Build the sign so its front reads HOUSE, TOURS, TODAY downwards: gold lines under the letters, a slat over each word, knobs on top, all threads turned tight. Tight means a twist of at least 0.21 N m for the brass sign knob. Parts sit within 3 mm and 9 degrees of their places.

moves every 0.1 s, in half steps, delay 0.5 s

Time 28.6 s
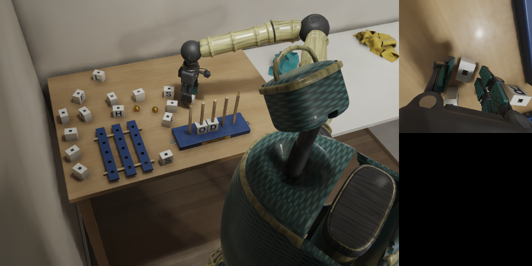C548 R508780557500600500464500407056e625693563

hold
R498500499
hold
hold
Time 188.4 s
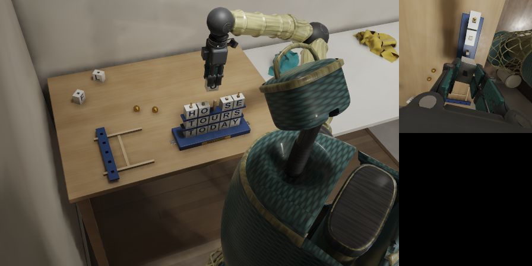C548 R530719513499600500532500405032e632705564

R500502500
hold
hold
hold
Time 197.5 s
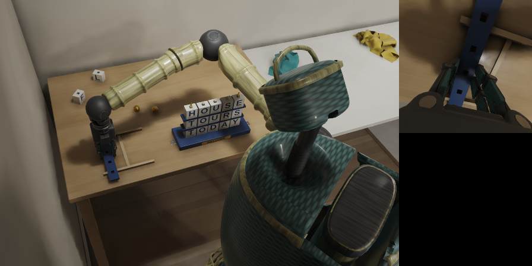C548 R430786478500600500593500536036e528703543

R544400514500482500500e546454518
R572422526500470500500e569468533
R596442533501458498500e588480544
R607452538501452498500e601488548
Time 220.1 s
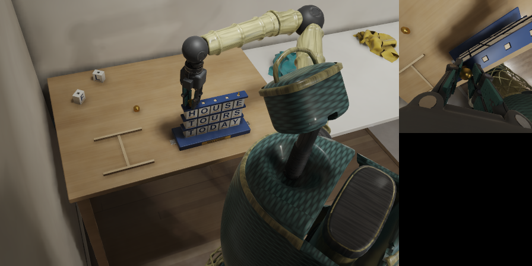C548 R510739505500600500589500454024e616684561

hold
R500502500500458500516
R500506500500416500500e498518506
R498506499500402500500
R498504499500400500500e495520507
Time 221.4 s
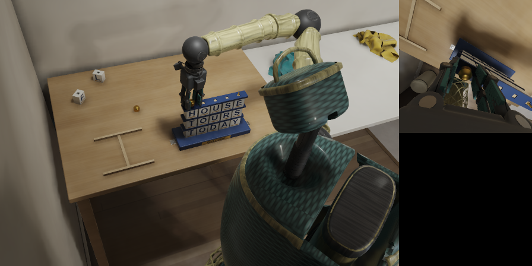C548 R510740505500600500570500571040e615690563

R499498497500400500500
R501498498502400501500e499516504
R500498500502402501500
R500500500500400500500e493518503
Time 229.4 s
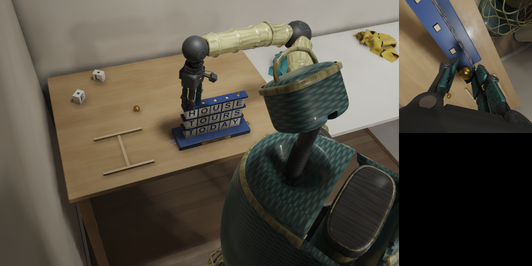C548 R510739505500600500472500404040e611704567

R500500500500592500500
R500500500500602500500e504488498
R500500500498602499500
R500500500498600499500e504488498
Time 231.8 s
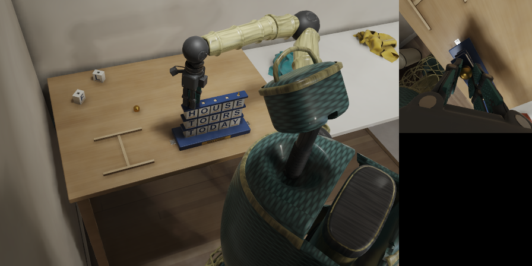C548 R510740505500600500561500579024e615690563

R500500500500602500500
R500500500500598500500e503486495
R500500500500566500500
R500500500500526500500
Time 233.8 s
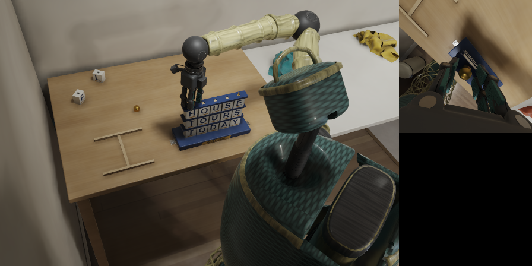C548 R510740505500600500543500590040e614691564

R499498497500400500500
R500500500501400498500e495514504
R500500500502400501500
R498500499500400500500e495516504
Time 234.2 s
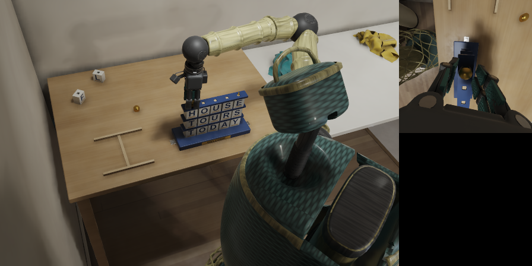C548 R510740505500600500467500594040e614694564

R498498499500398500500
R498500499500398500500e495516504
R501500498502400501500
R501500498502400501500e496514502
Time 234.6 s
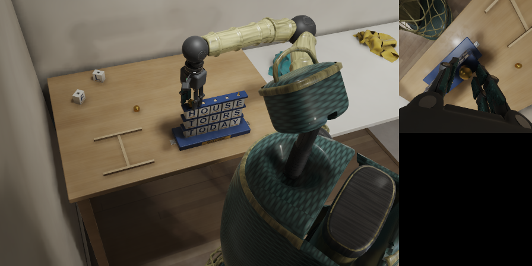C548 R510740505500600500411500545040e613697565

R501500498501398498500
R498500499501400498500e491516503
R498500499500400500500
R500500500500400500500e498516503
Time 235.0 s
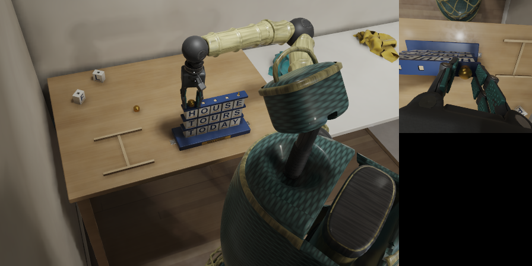C548 R510740505500600500405500470040e612700566

R500498500500398500500
R499500497500418500474
R499500497500460500500
R498500499500510500500e499506502
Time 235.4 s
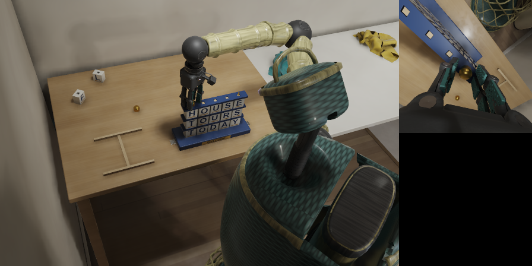C548 R509740505500600500454500411040e611703567

R500500500500560500500e498500499
R500500500500590500500
R500500500500602500500e508486498
R500500500500602500500
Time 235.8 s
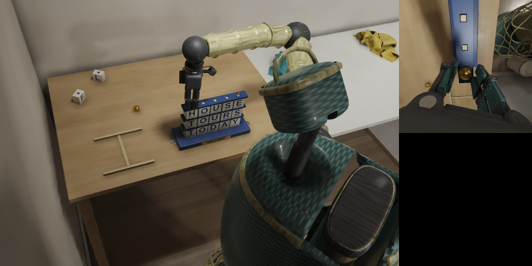C548 R510740505500600500508500400024e610705567

R500500500500602500500e504488498
R500500500500602500500
R500500500500602500500e504488498
R500500500500600500500
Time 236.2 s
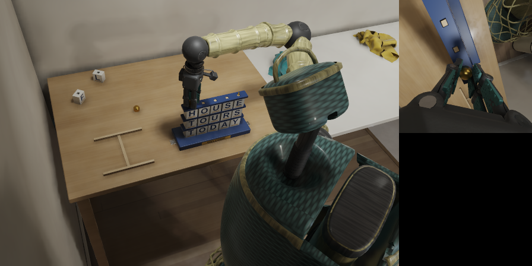C548 R510740505500600500451500413024e611703567

R500500500500600500500e502488497
R500500500499602502500
R500500500499602502500e507490497
R500500500500600500500
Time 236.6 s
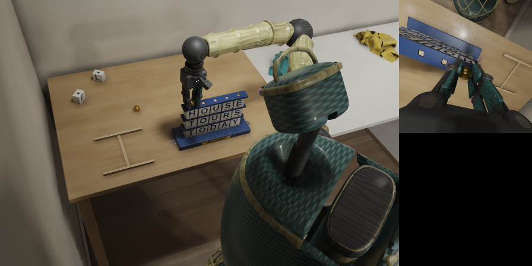C548 R510740505500600500404500472024e612700566

R500500500500602500500
R500500500500602500500e507486497
R500500500500600500500
R500500500498600499500e504490498
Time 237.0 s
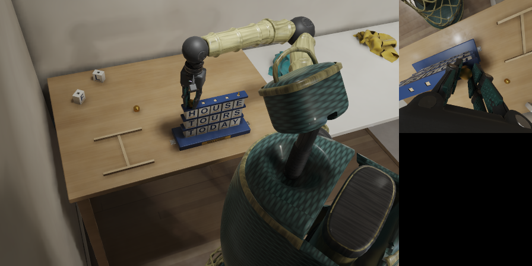C548 R510740505500600500412500547024e613698565

R500500500497602501500
R500500500499602502500e505490496
R500500500500600500500
R500500500498602499500e503484495
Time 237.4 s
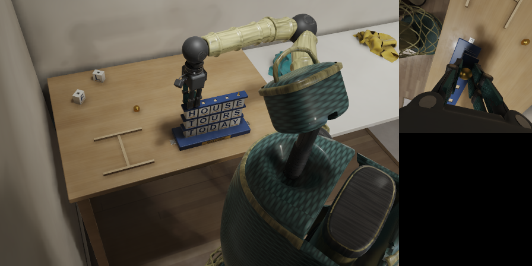C548 R510740505500600500470500595024e613694565

R500500500498602499500
R500500500500600500500e502488497
R500500500500602500500
R500500500500602500500e503486495
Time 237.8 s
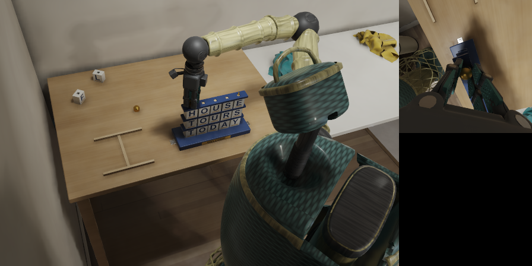C548 R510740505500600500544500590024e614691564

R500500500500600500500
R500500500500600500500e503484495
R500500500500598500500
R500500500500566500500
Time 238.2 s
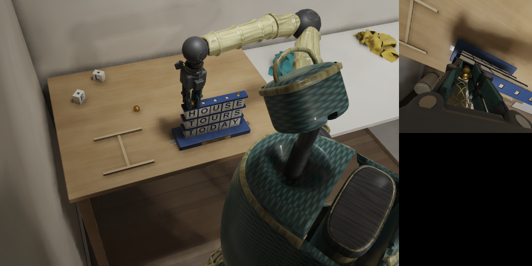C548 R510740505500600500595500532024e615687563

R500500500500526500500
hold
hold
R500500500500456500516e498516506
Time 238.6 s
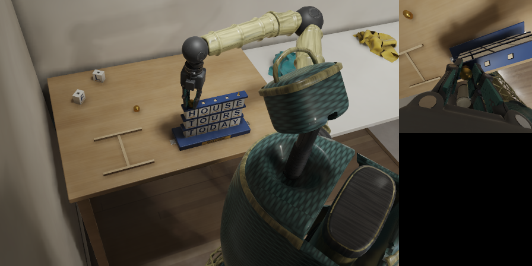C548 R510740505500600500588500453024e616684561

R500500500500414500500
R500500500500400500500e498518506
R500500500500398500500
R500500500500396500500e497518505
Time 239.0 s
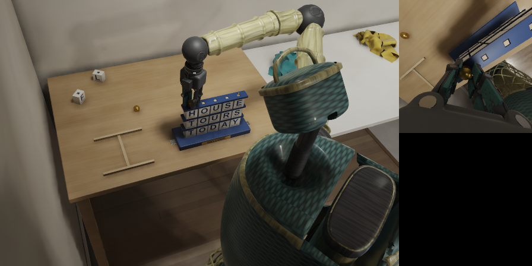C548 R510740505500600500585500448024e616683561

R498500499500398500500
R498500499502398501500e498518506
R499500497502400501500
R501500498500400500500e495518504
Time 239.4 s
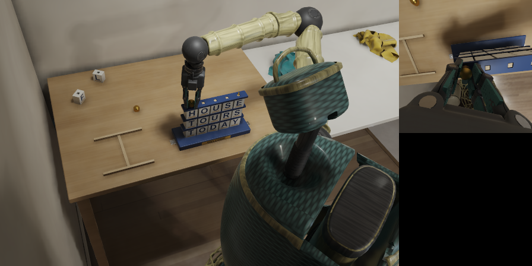C548 R510740505500600500599500516028e615686562

R500498500500398500500
R498500499500398500500e495514504
R499500497503400499500
R499500497503398499500e494516505
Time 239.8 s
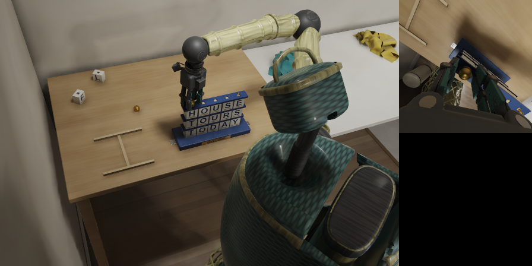C548 R510740505500600500560500580040e615690563

R500500500500398500500
R500500500500400500500e497520505
R500500500500400500500
R498500499500400500500
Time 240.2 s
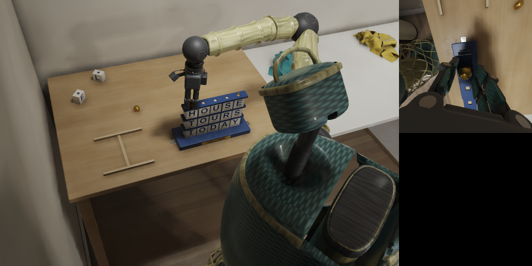C548 R510740505500600500486500599040e614693564

R499498497502398501500e496512502
R499498497502398501500
R500500500500398500500e493518503
R500500500500400500500
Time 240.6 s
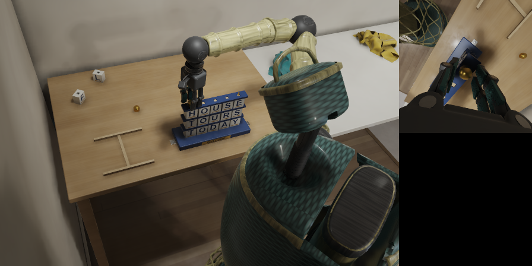C548 R510740505500600500421500561040e613697565

R500500500500400500500e496514502
R499500497502400501500
R499500497502398501500e493516503
R498500499501398498500
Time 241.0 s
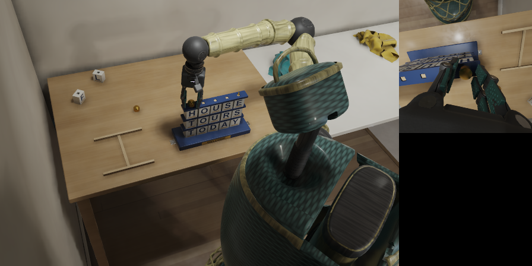C548 R510740505500600500401500488040e612700566

R500500500501398498500e493514503
R500500500500400500500
R501500498500420500474
R498498499500460500500
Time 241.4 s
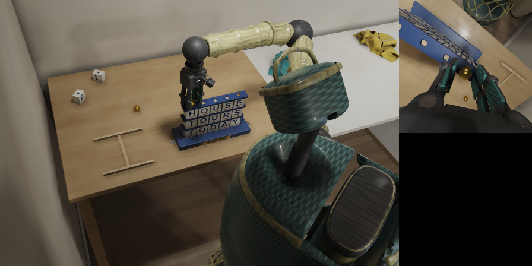C548 R510740505500600500445500416040e611703566

R498500499500510500500e499506502
R498500499500560500500e502500501
R498500499500590500500
R500500500500600500500e502488497
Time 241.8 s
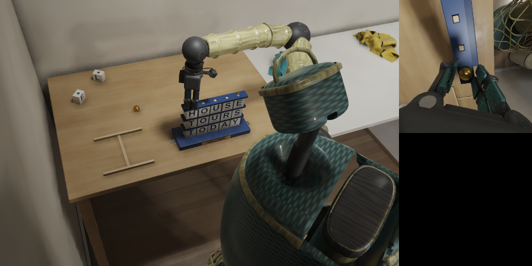C548 R510740505500600500504500400038e610705567

R500500500500602500500
R500500500500600500500
R500500500500600500500e504488498
R500500500500600500500
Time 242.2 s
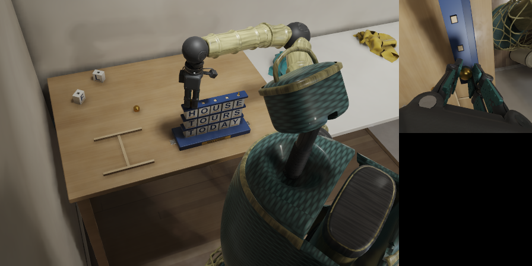C548 R510740505500600500470500405024e610704567

R500500500500600500500e504490498
R500500500500600500500
R500500500500600500500e506490499
R500500500500600500500
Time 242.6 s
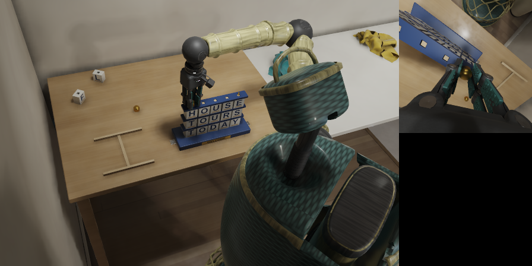C548 R510740505500600500412500453024e611701566

R500500500499600502500
R500500500499602502500e505490496
R500500500500600500500
R500500500500600500500
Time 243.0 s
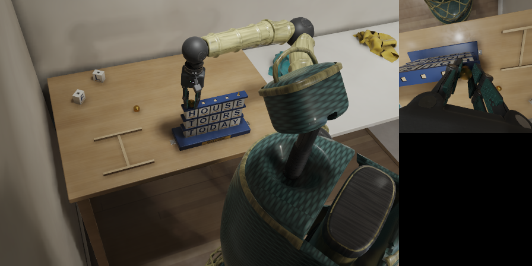C548 R510740505500600500404500527024e612698566

R500500500500600500500e504490498
R500500500498598499500
R500500500498586499500
R500500500500570500500e504490498
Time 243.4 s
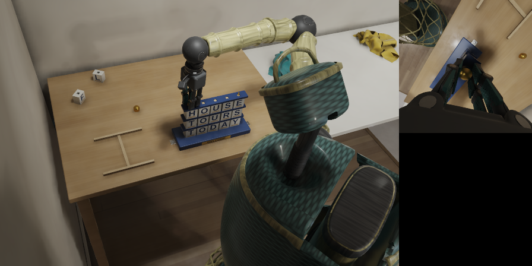C548 R510740505500600500449500586024e613695565

R500500500500558500500
R500500500500556500500
R500500500500556500500e499494497
R500500500500556500500
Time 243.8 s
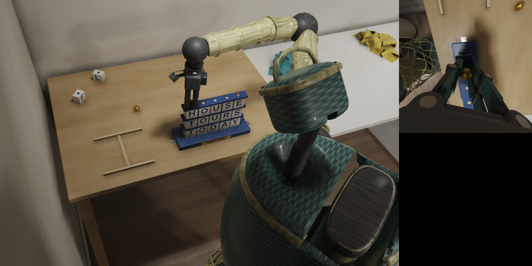C548 R510740505500600500519500598024e614692564

R500500500500558500500
R500500500500558500500
R500500500500556500500e503496499
R500500500500556500500
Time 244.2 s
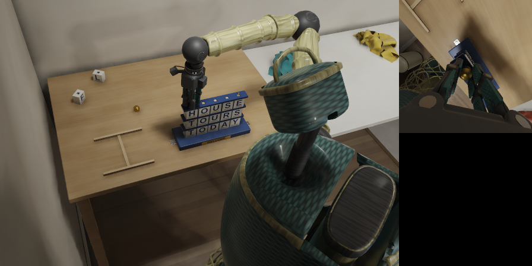C548 R510740505500600500559500581024e614690564

R500500500499558502500
R500500500499558502500e502496497
R500500500500556500500
R500500500500556500500
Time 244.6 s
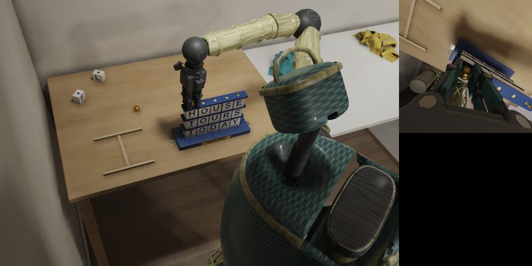C548 R510740505500600500588500548024e615688563

R498500499500558500500
R498500499500558500500e503494499
R500500500500544500500
R498500499500496500500
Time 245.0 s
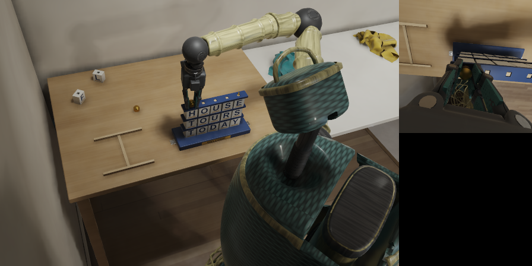C548 R510740505500600500600500506024e615687563

hold
hold
hold
hold
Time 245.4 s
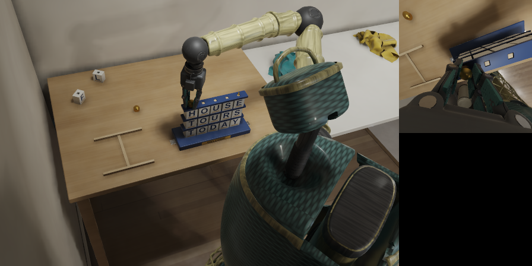C548 R510740505500600500595500468024e615685562

R498500499500526500500
R498500499500556500500
R498500499500568500500e502490497
R498500499500564500500
R498500499500540500500
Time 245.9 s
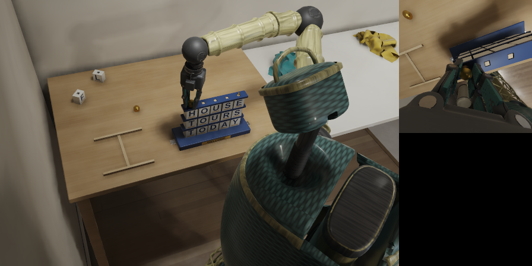C548 R510740505500600500597500475024e615685562

hold
hold
R498500499500502500530
hold
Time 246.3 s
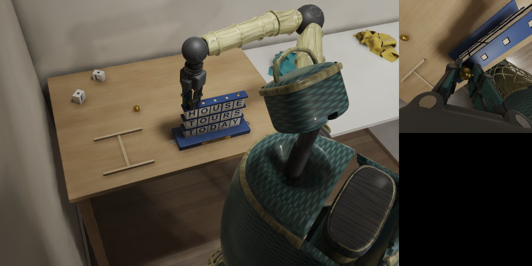C548 R510740505501600500577500436024e616682561

hold
hold
R501496498
R500484500
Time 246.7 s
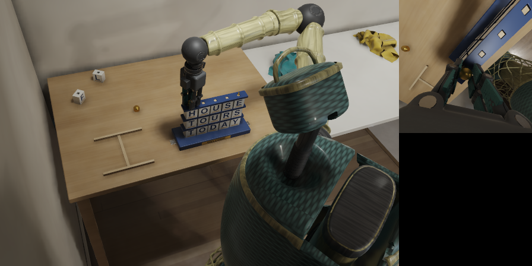C548 R510740505501600500573500431029e616682561

R500468500e504494498
R499446497e503484495
R498428499e501474491
R492430504500494500500e496476492
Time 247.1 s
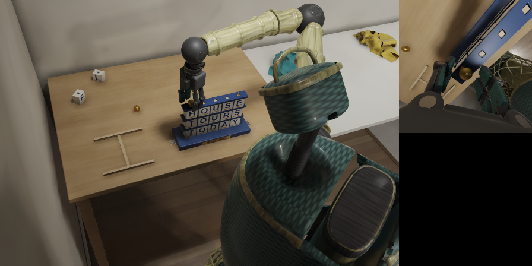C548 R509740505501600500572500431054e616681561

R484448509500484500500e489484495
R467484519500472500500e476496500
R455520527501458498500e461512507
R442548535501446498500e455524512
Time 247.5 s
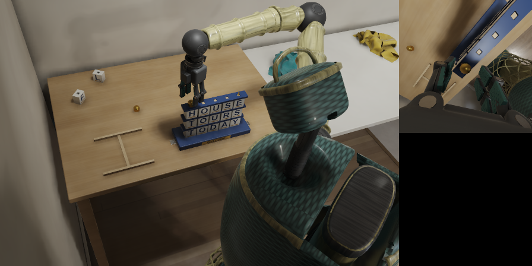C548 R509729505500600500572500431054e616678559

R433564541502440501500e451534515
R430572541501436503500
R430574541501434503500
R429574543502434501500e449536511
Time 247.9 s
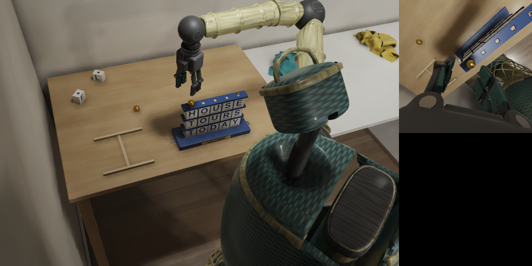C548 R503725509501600500585499448054e611677560

R429574543502436501500e447540510
R429576543502436501500e447538507
R430574541502436501500e446536504
R433572541502434501500e444542503
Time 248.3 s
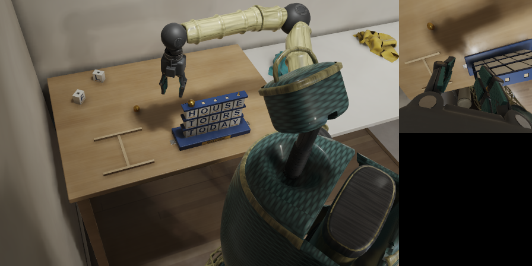C548 R488740518500600500600500493054e600684562

R433570541501436503500e444540500
R437566539501442503500e452534499
R444558534503448502500e453532497
R456548525503458502500
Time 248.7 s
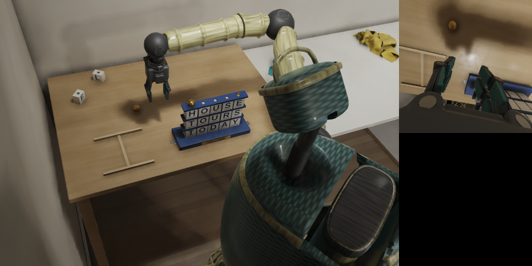C548 R472756528501600500591499542054e587693564

R465536519502468501500
R476524513502478501500
R487514508501488503500
R495506504501494503500
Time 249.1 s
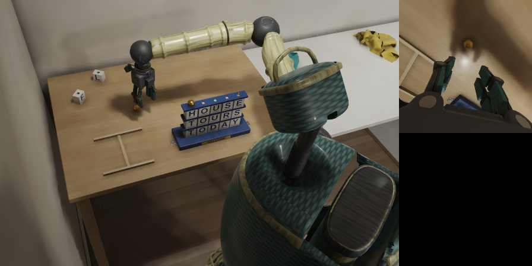C548 R459770536501600500564500577054e575701563

hold
R498498499
hold
hold
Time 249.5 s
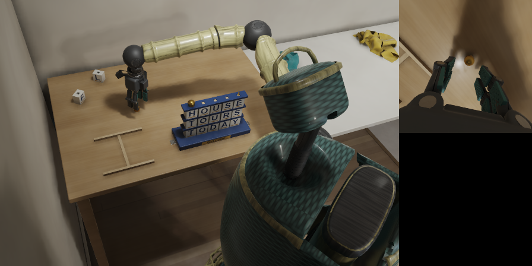C548 R453777540500600500549500587054e571703563

hold
hold
hold
R501498498
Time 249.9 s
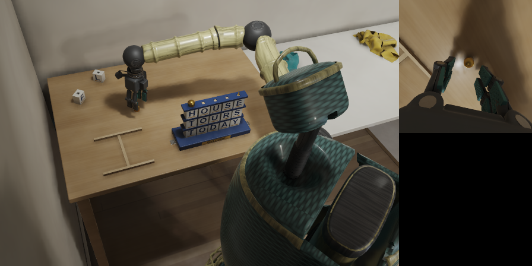C548 R453777540499600500548500588054e570703563

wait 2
R500500500
hold
R500502500
R497512508
R495524514e494518501
R495538511e492526502
R497546505
R499538502
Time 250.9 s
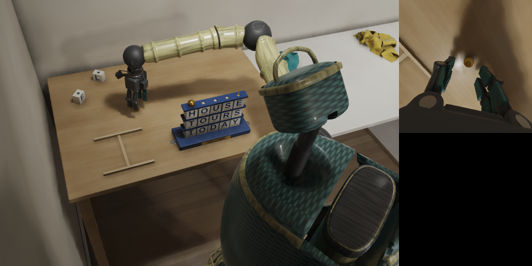C548 R453777540499600500548500588054e571703563

R500524500
R500510500500500500500
hold
hold
